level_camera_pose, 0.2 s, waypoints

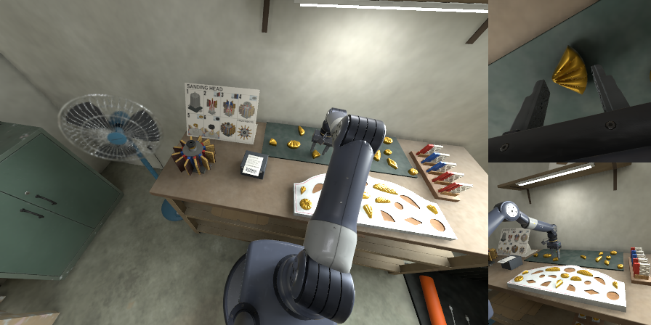R 402 662 594, 0 100 0, -93 0 37, 52. Base. Camera 707, 0 79 61, 100 0 0
R600666398500600500407500537052 B500500500

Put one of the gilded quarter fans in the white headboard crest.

R600668398500600500407500537049
